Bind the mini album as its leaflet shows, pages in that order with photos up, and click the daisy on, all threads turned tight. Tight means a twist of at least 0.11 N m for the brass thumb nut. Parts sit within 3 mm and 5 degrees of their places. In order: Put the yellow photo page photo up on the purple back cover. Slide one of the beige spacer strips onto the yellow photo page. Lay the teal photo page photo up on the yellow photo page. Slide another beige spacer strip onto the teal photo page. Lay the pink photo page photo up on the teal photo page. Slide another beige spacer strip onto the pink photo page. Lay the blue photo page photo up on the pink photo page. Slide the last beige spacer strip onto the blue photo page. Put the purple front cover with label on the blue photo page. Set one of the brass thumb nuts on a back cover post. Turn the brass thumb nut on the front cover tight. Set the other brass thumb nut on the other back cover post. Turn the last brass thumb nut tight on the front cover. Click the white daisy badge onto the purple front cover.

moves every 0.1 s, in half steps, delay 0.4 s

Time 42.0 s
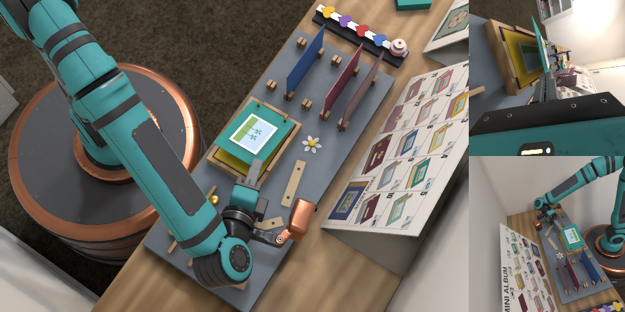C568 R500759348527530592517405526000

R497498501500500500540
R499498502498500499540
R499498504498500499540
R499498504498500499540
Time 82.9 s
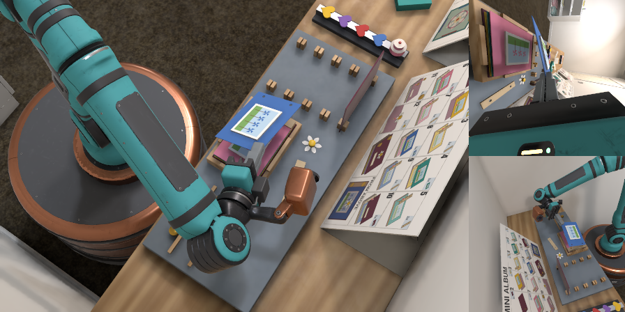C568 R501745350529534590489408538000

hold
R499498502503500505500
hold
hold
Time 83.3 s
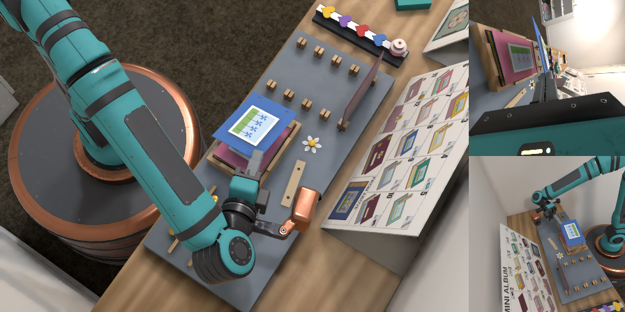C568 R500747348525531592512405529000

hold
hold
hold
R497500501
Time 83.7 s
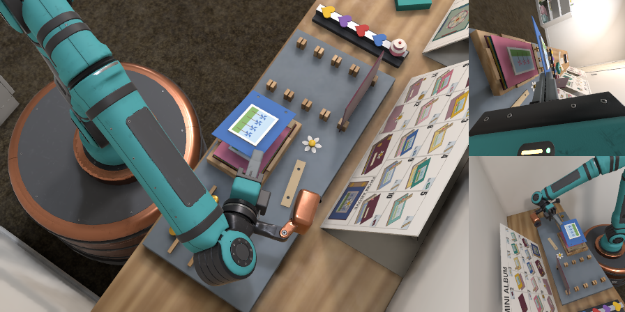C568 R500747348524530592517405526000

R497504501
R497506503
R497510503
R497510503
R499512502
R499512502
R499512502
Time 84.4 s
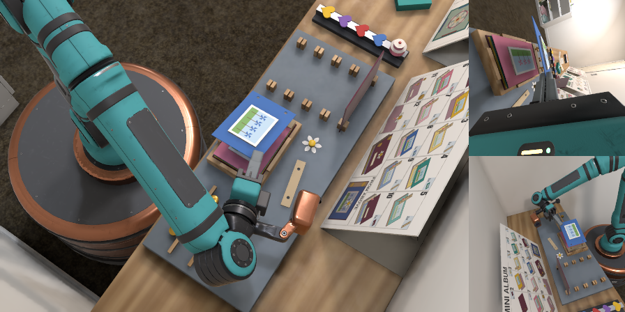C568 R500748348524530592517405526000

R497512503
R497510503
R497510501
R499510502
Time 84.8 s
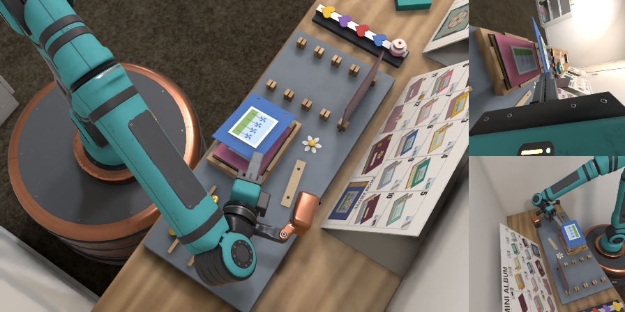C568 R500750348524530592517405526000

R499512502
R499512502
R497512501
R497512501
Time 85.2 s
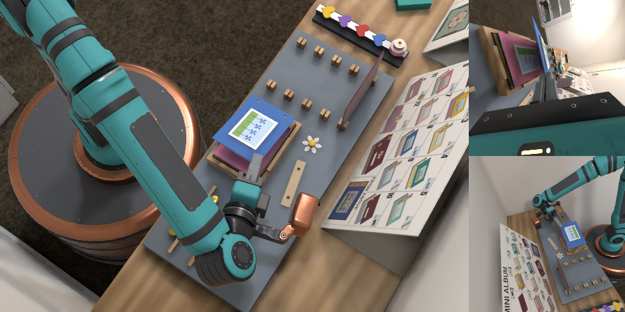C568 R500752348524530592517405526000

R497510501
hold
hold
hold
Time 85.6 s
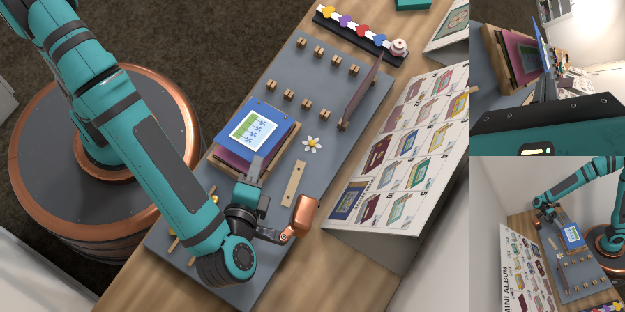C568 R500755348524530592517405526000

R499498504499500502540
R499498504499500502540
R499498502500500500540
R497498501500500500529
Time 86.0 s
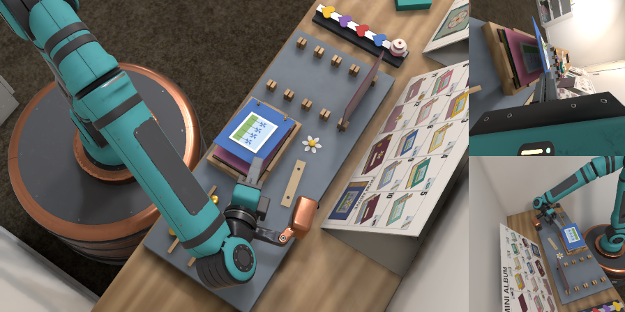C568 R500756348524529592517405526000

hold
hold
hold
hold
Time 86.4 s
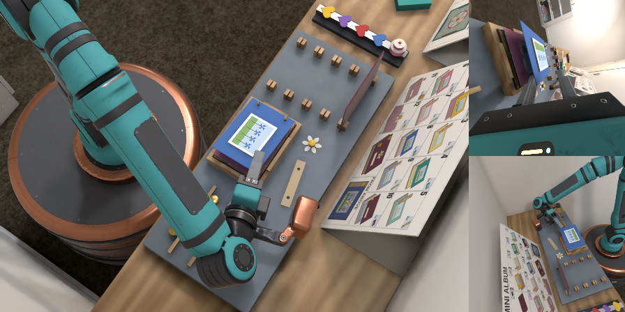C568 R500756348524530592517405526041

R485494481498500499500
R475492461497502501500
R474486456492510506500
R486482471484520512500
R497478489478528518500
R503478497475534519500
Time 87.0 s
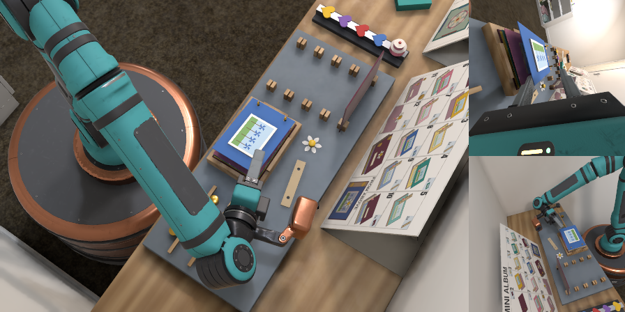C568 R500756348524530592518405526050

R508484500474536521500
R512490502473536521497
R518500503473534521500
R522506505473534521500
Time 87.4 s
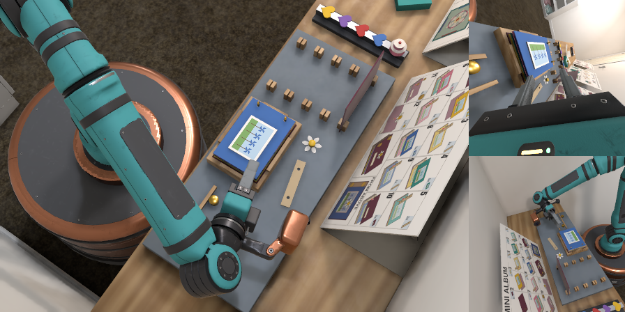C568 R497754341530538588525408531050

R525510508473534521500
R525512508473536521500
R525514508473536521500
R525514508473536521500
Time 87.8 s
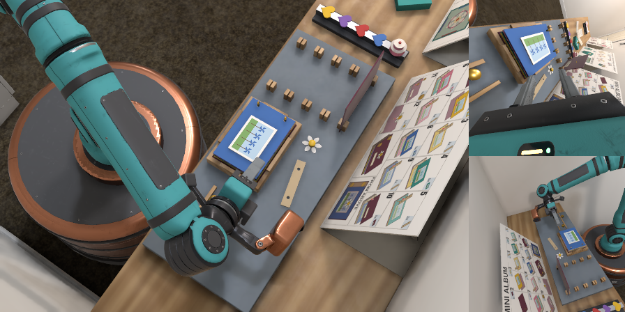C568 R499753341541554573543418536047

R523514507473536521497
R523514507473536521500
R521514507473534521500
R523512507474534521500
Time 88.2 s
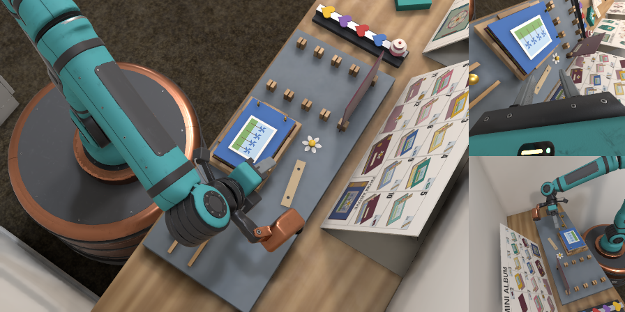C568 R502755342546568558559428538047

R521512507474534521500
R521512507473536521497
R519512506473534519500
R519510506473534519500
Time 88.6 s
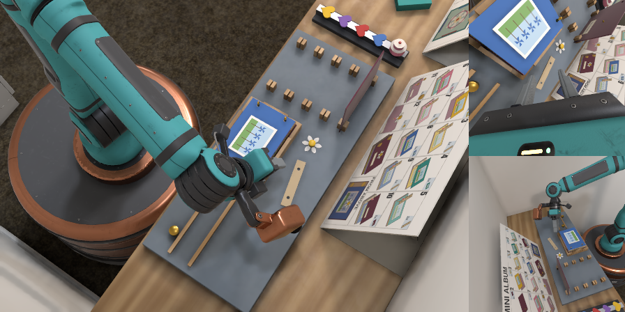C568 R507758343545582534576444533044

R519510506474534521500
R519510506474534521495
R519510506473534521500
R518508508473534521500
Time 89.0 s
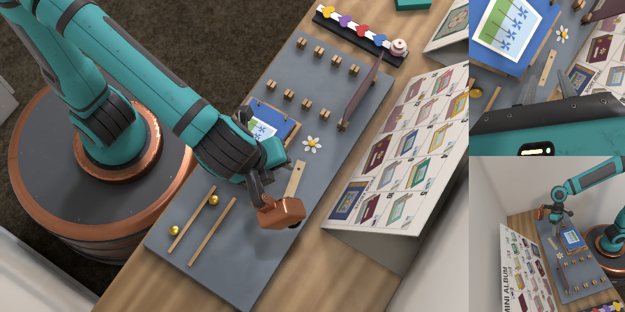C568 R511761344539591512588459523041

R518508508473536521500
R517508507474536521500
R517510507474536521500
R516508509474534521500
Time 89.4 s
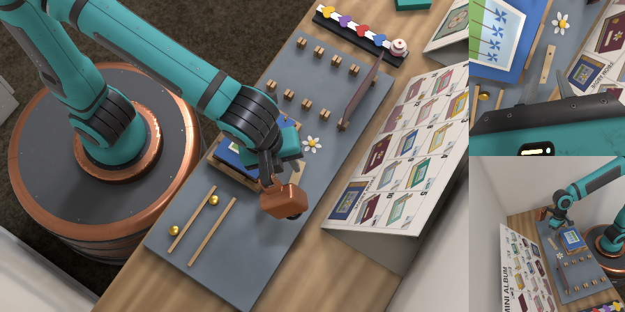C568 R514763344529595495595471512036

R514508509474534521500
R511510505474534521500
R504516499477532520500
R500520494478530518500
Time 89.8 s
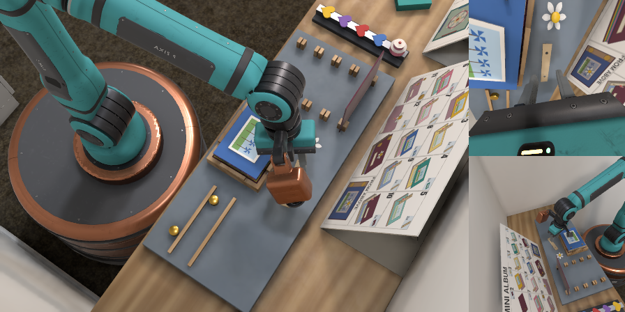C568 R517765345512596473599486493036

R497518491483522514500
R495514490488516511500
R495508494494510506500
hold
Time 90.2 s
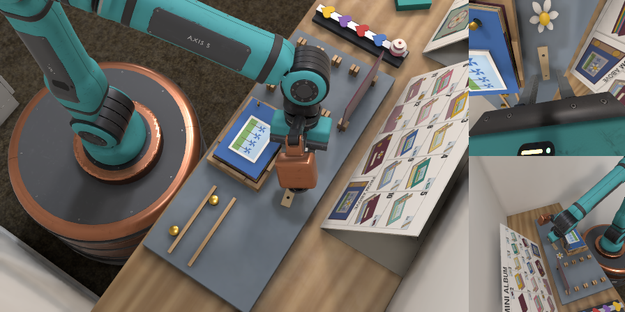C568 R520767346494591459597495475036

hold
hold
R495516490
R491532481
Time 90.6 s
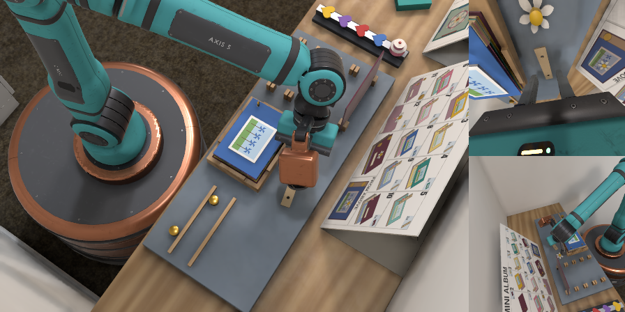C568 R519770345483586453593499464036

R491538476
R491532481
R493520489
hold
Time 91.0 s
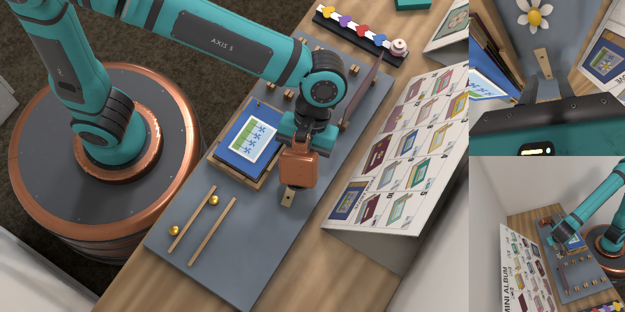C568 R519771344482586453593500464036

hold
R498498499500500500464
hold
hold
